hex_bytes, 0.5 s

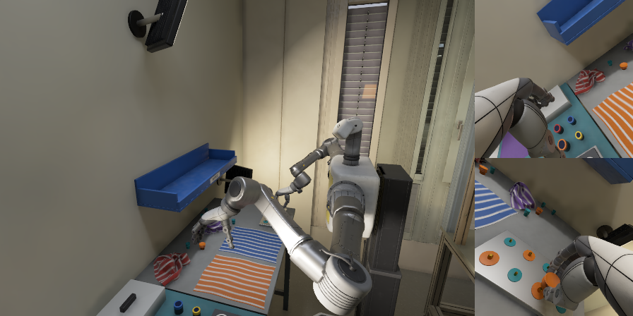R 266 761 1522, -10 99 4, -94 -11 31, 18, tips 16 34 134, 26 68 135, 7 68 135, -11 63 132. L -80 516 782, 0 100 0, 95 0 -32, 104, tips 9 10 133, 25 -112 135, 7 -113 135, -11 -113 131. Base. Camera 831, 0 28 96, 100 1 0

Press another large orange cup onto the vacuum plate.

8017F484C8128047FFF167FE80180F800800800800800800800800800800800800800800800000800800800800800800800800800800800800800800800
